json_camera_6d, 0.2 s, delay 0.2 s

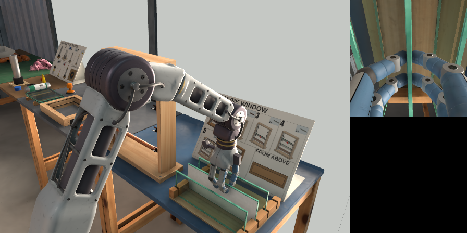R 154 224 929, 0 91 41, 71 -29 65, 0, tips 19 -7 147, 18 9 146, -18 9 146, -18 -7 146. Camera 676, 0 -91 -41
{"arm": {"position": [0.154, 0.224, 0.929], "rotation": [-0.709, -0.287, 0.645, 0.706, -0.288, 0.647], "gripper": 0.000, "thumb": [0.019, -0.007, 0.147], "index": [0.018, 0.009, 0.146], "middle": [-0.018, 0.009, 0.146], "ring": [-0.018, -0.007, 0.146]}}

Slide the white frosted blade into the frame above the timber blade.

{"arm": {"position": [0.154, 0.191, 0.914], "rotation": [-0.708, -0.287, 0.646, 0.706, -0.288, 0.646], "gripper": 0.000, "thumb": [0.019, 0.023, 0.127], "index": [0.018, -0.031, 0.117], "middle": [-0.018, -0.032, 0.116], "ring": [-0.018, 0.031, 0.117]}}
